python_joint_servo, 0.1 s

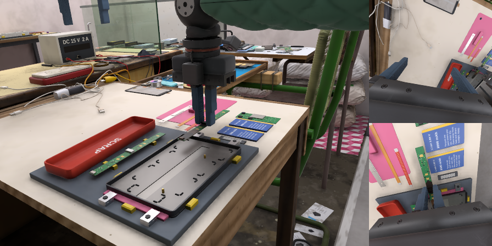R joints 89 22 -90 100 89 -90 85, 729 74 44, -1 -1 -100, -11 -99 1, 14. L joints 108 59 -94 98 100 -99 40, 778 399 235, 0 0 -100, 0 -100 0, 110. Torso joints 455. Camera 239 -161 253, 80 46 -37, 48 -88 -6
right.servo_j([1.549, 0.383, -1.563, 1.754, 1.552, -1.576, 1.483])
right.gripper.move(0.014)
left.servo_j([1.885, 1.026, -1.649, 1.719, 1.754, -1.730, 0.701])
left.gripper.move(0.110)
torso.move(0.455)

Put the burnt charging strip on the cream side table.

right.servo_j([1.541, 0.339, -1.564, 1.606, 1.535, -1.568, 1.379])
right.gripper.move(0.009)
left.servo_j([1.877, 1.029, -1.652, 1.724, 1.749, -1.721, 0.702])
torso.move(0.463)
